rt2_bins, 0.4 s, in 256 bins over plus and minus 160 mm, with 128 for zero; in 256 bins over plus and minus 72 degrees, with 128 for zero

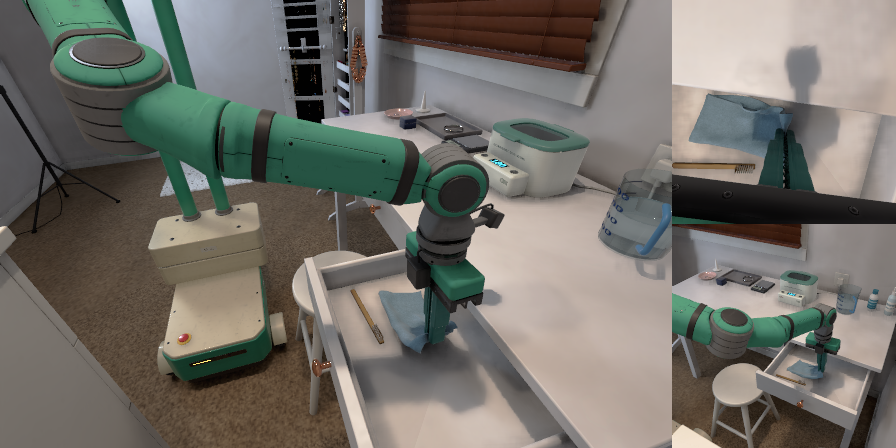R 592 502 53, 7 4 -100, 100 0 7, 3. Camera 869 281 505, -80 19 -57, 26 96 -5

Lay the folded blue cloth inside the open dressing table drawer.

0 150 128 107 129 127 128 246
